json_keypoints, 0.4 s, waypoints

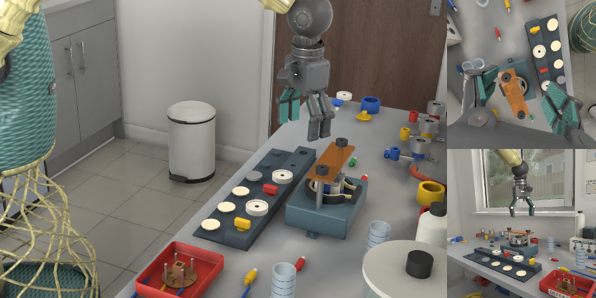R 826 -349 241, 2 0 -100, -53 85 -1, 90. Camera 680 -1482 747, -1 90 -45, 100 2 1
{"arm": {"points": [823.8, -349.5, 361.5, 854.7, -396.2, 241.9, 796.7, -302.5, 241.0]}}

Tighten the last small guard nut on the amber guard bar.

{"arm": {"points": [813.5, -345.3, 366.9, 843.7, -391.9, 247.1, 785.7, -298.2, 246.7]}}
